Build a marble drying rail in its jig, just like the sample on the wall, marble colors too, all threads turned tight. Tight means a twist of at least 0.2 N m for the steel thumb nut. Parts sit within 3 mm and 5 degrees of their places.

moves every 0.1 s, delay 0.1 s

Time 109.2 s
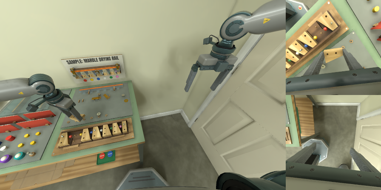C546 R574582342500600500600500508128e631484286 L399628320500600501418499557069e340542263

L510497442498561500500
L508505452499562500500e493508473
L506512467499550500500e496506485
L504517483499529500500
L502515494
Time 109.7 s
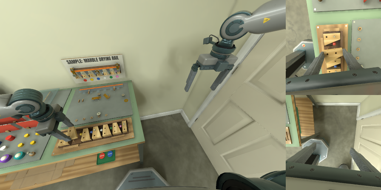C546 R574581342500600500600500508128e631484286 L402631304500600500476500597069e337546252

hold
hold
hold
hold
L500505500
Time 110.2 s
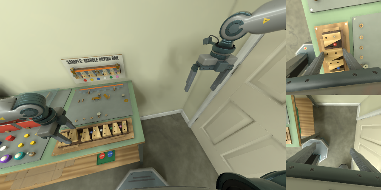C546 R574582342500600500600500508128e631484286 L402633304500600500478500598069e337547253

L500511501
L499514501
L500512500
L500508499
hold
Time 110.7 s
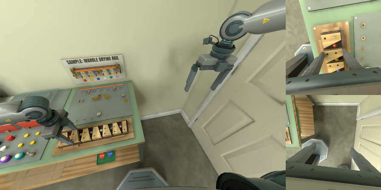C546 R574582342500600500600500508128e631484286 L402639304500600500478500598069e337548254

hold
hold
hold
L501499499500500500525
hold
hold
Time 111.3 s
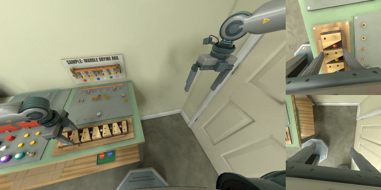C546 R574582342500600500600500508128e631484286 L402639304500600500478500598094e337548254

hold
L500493499
L500483499
L500477505
L499478517
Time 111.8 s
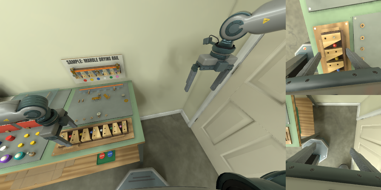C546 R574582342500600500600500508128e631484286 L402634305500600500478500598094e337547253

L498485535e507485526
L496494552
L496501564
L495504568
L496504568e521493549
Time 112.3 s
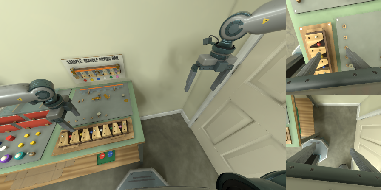C546 R574582342500600500600500508128e631484286 L400632331500600499478501598094e342542269

L495504568e524494549
L495504568e525497547
L495504569e527500546
L495504569e530501546
L495504569
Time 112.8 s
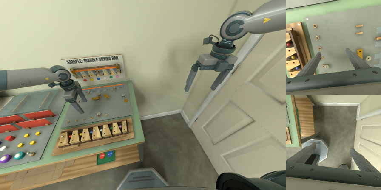C546 R574581342500600500600500508128e631484286 L398634359501600499478501598094e354540291

L495504569
L495504569
L495505568
L495505565
L495507559
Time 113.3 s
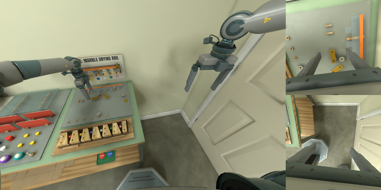C546 R574581342500600500600500508128e631484285 L395636391501600499478502598094e373546312

L496512549
L497515535
L498510518
L498504506
hold
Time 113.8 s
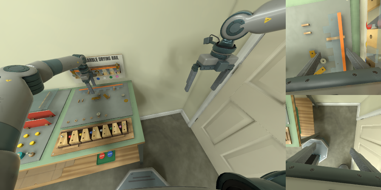C546 R574582341500600500600500508128e631484285 L394640406500600499478501598094e388554322

hold
hold
L500504499
L501508499
L501510499
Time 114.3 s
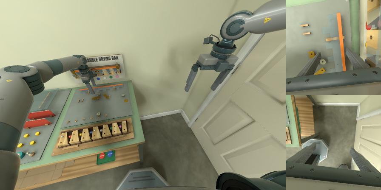C546 R574581341500600500600500508128e631484285 L394643406500600500478500598094e388554323

L500509499501501500500
hold
hold
hold
L500499498500500500460
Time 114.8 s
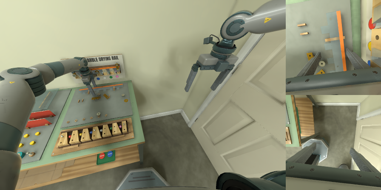C546 R574581341500600500600500508128e631484285 L394645406500600501479500598093e388556323

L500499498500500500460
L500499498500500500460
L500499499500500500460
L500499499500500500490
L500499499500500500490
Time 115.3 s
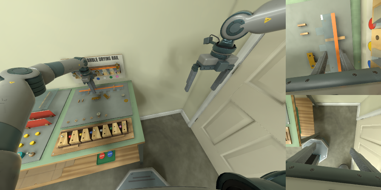C546 R574581341500600500600500508128e631484285 L394645406500600500479500598043e388556323

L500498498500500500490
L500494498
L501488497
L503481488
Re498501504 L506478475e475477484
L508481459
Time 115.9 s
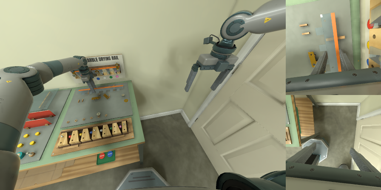C546 R574582341500600500600500508128e631484285 L394640404500600501479499598044e382551319

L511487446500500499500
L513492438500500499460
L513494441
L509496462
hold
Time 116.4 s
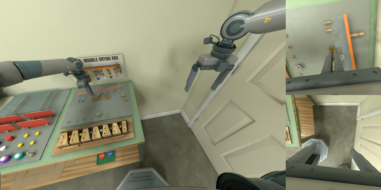C546 R574581342500600500600500508128e632484286 L400635380499600502479498598000e365543305

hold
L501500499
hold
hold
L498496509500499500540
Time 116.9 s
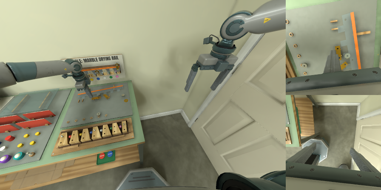C546 R574581342500600500600500508128e631484285 L400636379500600501479499598000e365543304

L496494521500497500540
L493499537500495500540
L491506546499494500515
L492514544499494500500
L494517534500495500500
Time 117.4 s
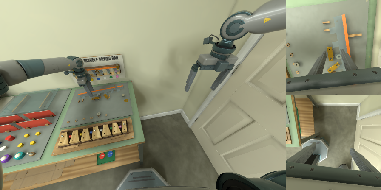C546 R574581342500600500600500508128e631484285 L397636393501600500473500596054e376547315

L496512519501497501500
hold
hold
hold
L500500499
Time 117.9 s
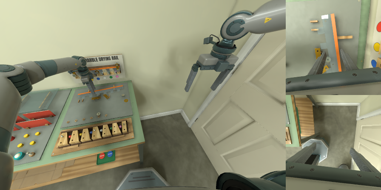C546 R574581341500600500600500508128e631484285 L396640400500600500470500595054e381551318

hold
L500500499
L500501499
L500506499
L500509499
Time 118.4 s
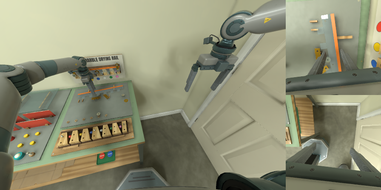C546 R574581341500600500600500508128e631484285 L396641400500600500470500595054e381551318

L500510499
L500507499
hold
hold
hold
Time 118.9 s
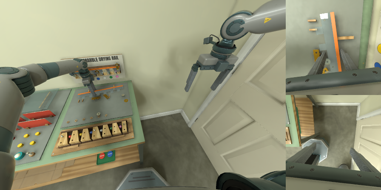C546 R574581341500600500600500508128e631484285 L396645400500600500470500595054e381553319

L500499499500500500460
L500499499500500500460
L500499499500500500460
L500499499500500500490
L500498499500500500490
L500493498500500500490
L501487496
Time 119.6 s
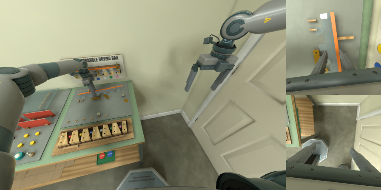C546 R574581341500600500600500508128e631484285 L396644400500600500470500595043e381553319

L503481486
L505478473500501500500
L508481455e468479474
L512486441500502499500e462480466
L514491432e462483463
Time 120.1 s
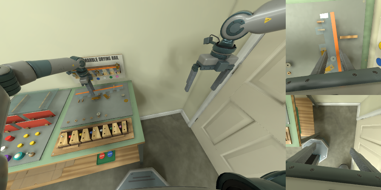C546 R574582341500600500600500508128e631484285 L399637386499600501471499596043e369544309

L515492429499502499500
L515492430498502499500
L515492430498502499500
L515492430499502499500
L514493429499502499500e478496467
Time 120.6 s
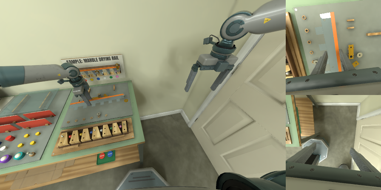C546 R574582342500600500600500508128e631484285 L405634358499600501474499596043e354540291

L514492429e480496467
L515492430498502499500e482498469
L515492430e484502470
L514494432499502500500e485503472
L512501442499502500500e489506479
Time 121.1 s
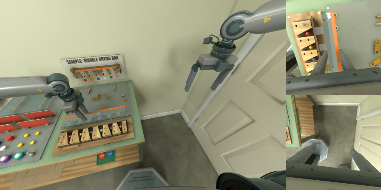C546 R574581342500600500600500508128e631484286 L412631327500600501476499597043e346539276

L509508455e494509487
L506509474e496506494
hold
L501500497
hold
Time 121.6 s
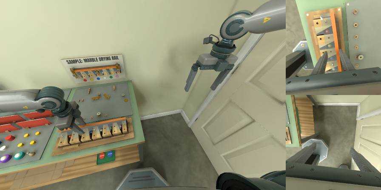C546 R574581342500600500600500508128e631484286 L415633312500600500478500598043e344542272

hold
L501500499
L501502500
L501504500
L500506500
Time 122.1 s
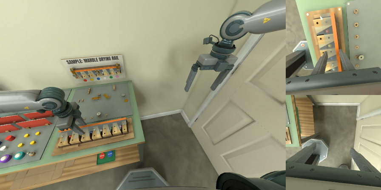C546 R574582342500600500600500508128e631484286 L415634312500600500478500598043e344542273

L500508499
L500510498
L501507500
L502503501
L501501499
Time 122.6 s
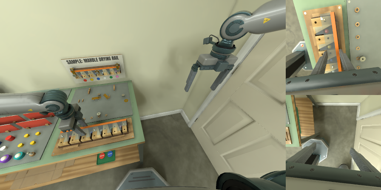C546 R574582342500600500600500508128e631484286 L415638313500600500478500598043e344544274

L499500496
L499501497
L500501500
L501501500
L501500498501501500500
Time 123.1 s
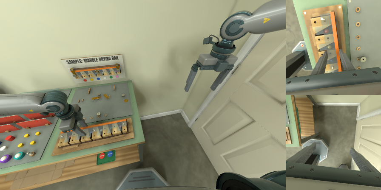C546 R574582342500600500600500508128e631484286 L415639312500600500478500598043e344544274

hold
L500499499500500500500
L500500499
hold
hold
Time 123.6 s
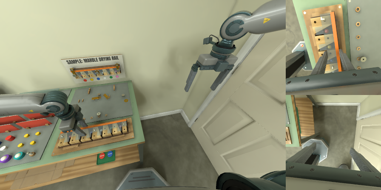C546 R574582342500600500600500508128e631484286 L415639312500600500478500598043e344544274

L500500499500500500510
L500500499500500500509
hold
hold
L500494499
L500484499
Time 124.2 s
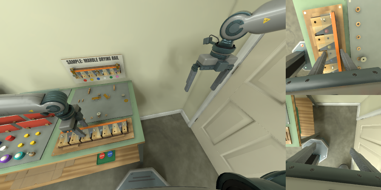C546 R574582342500600500600500508128e631484286 L415638312500600500478500598052e344544274

L504477504
L511477513e509485516
L522484526e519484535
L531494539e528487550
L538501549e537492559
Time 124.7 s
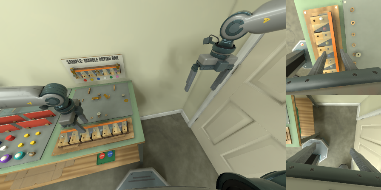C546 R574581342500600500600500508128e631484286 L420630319500600500478500598052e349538283

L541505552e541496559
L542505552e543500555
L541505551e544501550
L540505552e544501545
L540505552
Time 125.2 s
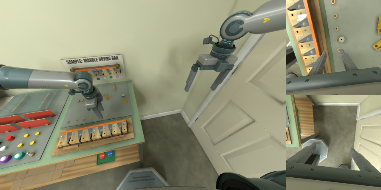C546 R574582342500600500600500508128e631484285 L438633342499600499478501598052e369538308

L541505552
L541505552
L540505552
L540505553
L536508548
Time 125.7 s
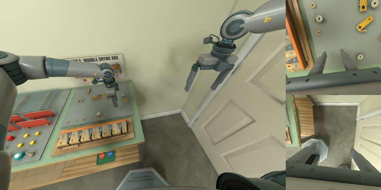C546 R574581342500600500600500508128e631484285 L458636369500600499478501598052e391541324

L529514538
L518514525
L508509512502499499500
hold
hold
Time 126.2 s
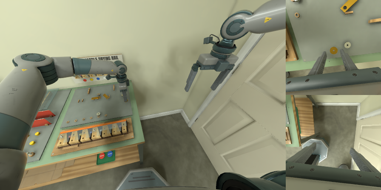C546 R574581341500600500600500508128e631484285 L466640380500600500478500597052e402546330

hold
L499499499500500500500
hold
hold
L499511499
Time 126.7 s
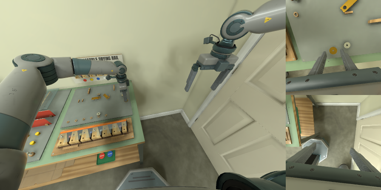C546 R574581341500600500600500508128e631484285 L466640380500600500477500597052e402546330

L499522498e506513503
L499523498e508513504
L499515499
L499507499
hold
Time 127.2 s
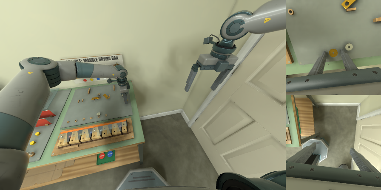C546 R574582341500600500600500508128e631484285 L466648380500600500477500597052e404550330

hold
hold
L499502499500500500497
hold
hold
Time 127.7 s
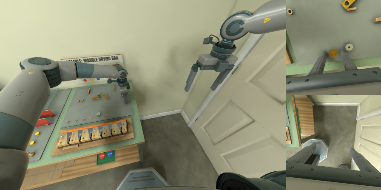C546 R574582342500600500600500508128e631484286 L466648381500600500477500597049e404550331

L500502498500500500497
hold
L500502499500500500497
hold
L499502499500500500497
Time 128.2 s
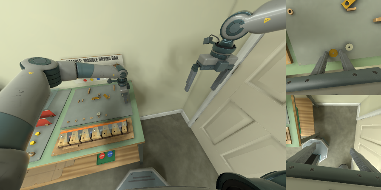C546 R574581342500600500600500508128e631484286 L466648380500600500477500597040e404550331

hold
L499502499500500500497
hold
L499502499500500500497
hold
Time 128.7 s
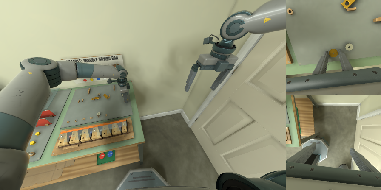C546 R574581342500600500600500508128e631484286 L466648380500600500477500597034e404550331

L499502499500500500497
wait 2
L499500499
L500489499
L499477498
L494469489
L486471475
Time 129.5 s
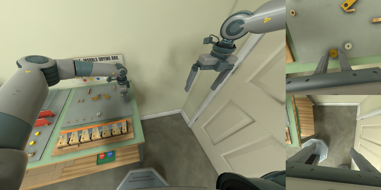C546 R574582341500600500600500508128e631484285 L466642379500600500478500597033e402546329

L477480458
L470486447
L466491440e452486472
L465491437
L465491436
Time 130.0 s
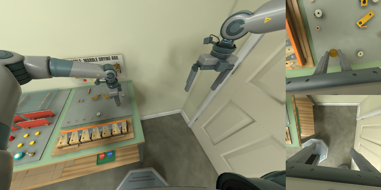C546 R574581341500600500600500508128e631484285 L452634354500600501477499597033e383538319

L465491436
L465491437
L465492437e458496460
L465492436e460497457
L467493438e462499456
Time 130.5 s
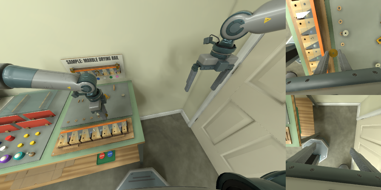C546 R574581342500600500600500508128e631484285 L438631328500600501477499597033e362536300

L472500447e469505462
L478507460
L487508476
hold
hold
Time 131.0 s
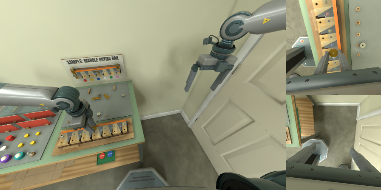C546 R574582342500600500600500508128e631484286 L429633312500600500477500597033e352539288

L501500499
hold
hold
L500500500
L501501501500501500500
L501504501
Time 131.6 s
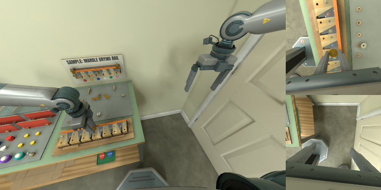C546 R574582342500600500600500508128e631484286 L429633312500600500477500597033e353539289

L501507500
L500510499
L500510499
L500507499
L500503499
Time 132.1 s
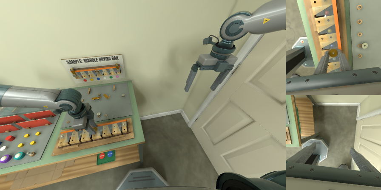C546 R574582342500600500600500508128e631484286 L430637313500600500478500598033e353542290

hold
hold
hold
L500499499500500500527
hold
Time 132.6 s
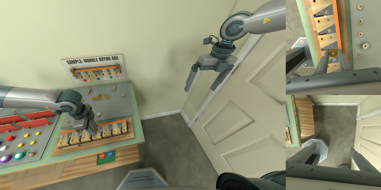C546 R574582342500600500600500508128e631484286 L430638313500600500478500598060e353542290

hold
hold
L500495499
L500487499
L500484499
hold
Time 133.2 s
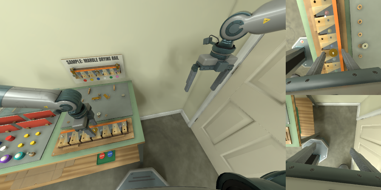C546 R574582342500600500600500508128e631484286 L429635313500600500478500598060e353540289

hold
L500499499
hold
hold
L496493511500508500522e501492500
L492489524500516500500e503489501
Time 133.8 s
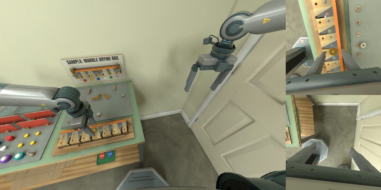C546 R574582342500600500600500508128e631484286 L429633314500600500481500598069e353539289

L486492542500527500500e502491502
L481500554500534500500e505497507
L478504563501539500500e507500511
L476506565501541500500e511502516
L476506565501541500500e513505519
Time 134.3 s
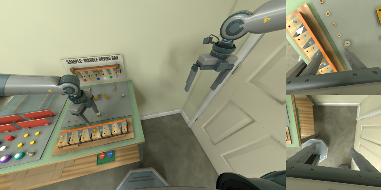C546 R574581342500600500600500508128e631484286 L422632335500600499526501596082e355537292

L477506565501541500500e516506522
L477506565501541500500e519508525
L477506565501542500500e521508526
L477506565501542500500
L478507563502540500500
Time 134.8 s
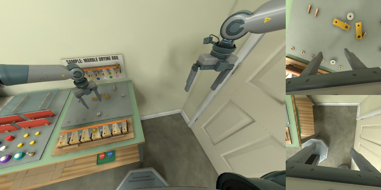C546 R574581342500600500600500508128e631484285 L410635368501600498584500555082e363540303

L481512553502534501500
L486516540502526501500
L492513522501515501500
L497506509
hold
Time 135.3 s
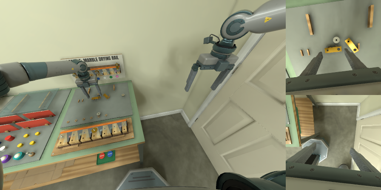C546 R574581341500600500600500508128e631484285 L404640385500600499598500521082e371546311

hold
hold
L500506499501500500500
L500513499
L500515499
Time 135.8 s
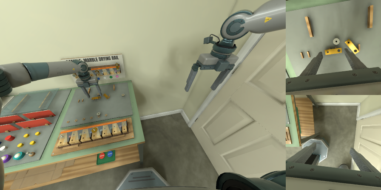C546 R574581342500600500600500508128e631484285 L404642385500600500598500521082e371547311

L500511499
L500506499
hold
hold
hold
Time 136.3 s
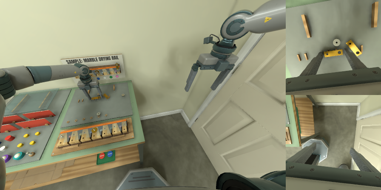C546 R574581341500600500600500508128e631484285 L404646385500600500598500521082e372549311

L500499499500500500460
L500499499500500500460
L500499499500500500460
L500498499500500500490
L500494499500500500490
L500486499500500500490
